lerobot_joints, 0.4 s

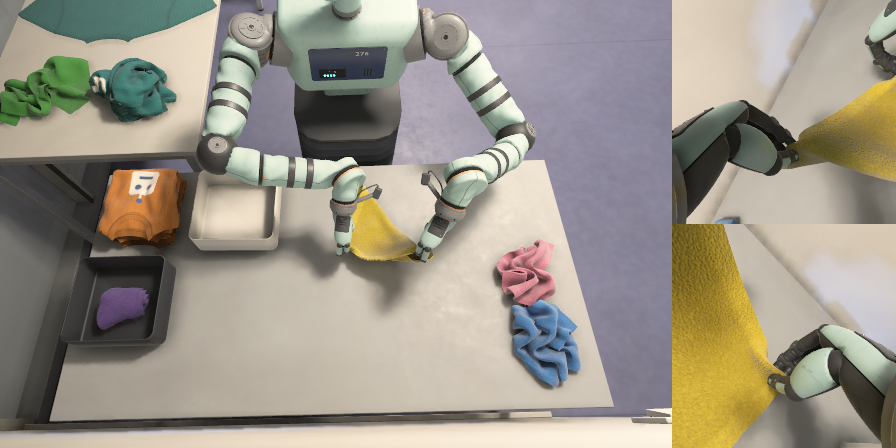R joints 92 34 -87 105 76 -104 141, 521 -19 811, 2 0 -100, 98 -19 2, 2, tips 14 33 103, 18 47 105, 4 48 104. L joints 53 47 -23 109 80 -92 46, 573 162 900, 8 -5 -100, -86 50 -9, 0, tips 12 -35 103, 18 -47 105, 3 -47 104. Torso joints 175. Base. Camera 919 -21 1797, -42 -2 -91, 2 100 -3
{"right_j1.pos": 91.7, "right_j2.pos": 34.4, "right_j3.pos": -86.6, "right_j4.pos": 105.2, "right_j5.pos": 75.7, "right_j6.pos": -104.2, "right_j7.pos": 141.2, "right_grip.pos": 3, "right_thumb_x.pos": 14.1, "right_thumb_y.pos": 33.2, "right_thumb_z.pos": 102.7, "right_index_x.pos": 17.5, "right_index_y.pos": 47.5, "right_index_z.pos": 104.6, "right_middle_x.pos": 3.7, "right_middle_y.pos": 48.1, "right_middle_z.pos": 104.2, "left_j1.pos": 52.9, "left_j2.pos": 47.1, "left_j3.pos": -23.4, "left_j4.pos": 108.9, "left_j5.pos": 79.5, "left_j6.pos": -92.3, "left_j7.pos": 46.1, "left_grip.pos": 0, "left_thumb_x.pos": 12.2, "left_thumb_y.pos": -34.8, "left_thumb_z.pos": 102.9, "left_index_x.pos": 18.1, "left_index_y.pos": -47.5, "left_index_z.pos": 105.1, "left_middle_x.pos": 3.2, "left_middle_y.pos": -47.2, "left_middle_z.pos": 104.3, "t1.pos": 174.7, "forward.pos": 0.0, "left.pos": 0.0, "turn_left.pos": 0.0}

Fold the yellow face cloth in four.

{"right_j1.pos": 94.5, "right_j2.pos": 40.3, "right_j3.pos": -84.4, "right_j4.pos": 110.9, "right_j5.pos": 78.7, "right_j6.pos": -104.6, "right_j7.pos": 137.5, "right_grip.pos": 0, "right_thumb_x.pos": 14.5, "right_thumb_y.pos": 44.4, "right_thumb_z.pos": 98.8, "right_index_x.pos": 16.7, "right_index_y.pos": 37.5, "right_index_z.pos": 101.6, "right_middle_x.pos": 3.7, "right_middle_y.pos": 44.6, "right_middle_z.pos": 103.2, "left_j1.pos": 54.6, "left_j2.pos": 48.9, "left_j3.pos": -24.1, "left_j4.pos": 112.3, "left_j5.pos": 79.7, "left_j6.pos": -96.6, "left_j7.pos": 55.4, "left_grip.pos": 0, "left_thumb_x.pos": 14.6, "left_thumb_y.pos": -45.7, "left_thumb_z.pos": 98.8, "left_index_x.pos": 17.1, "left_index_y.pos": -37.6, "left_index_z.pos": 101.2, "left_middle_x.pos": 3.6, "left_middle_y.pos": -43.8, "left_middle_z.pos": 103.0, "t1.pos": 174.7, "forward.pos": 0.0, "left.pos": 0.0, "turn_left.pos": 0.0}
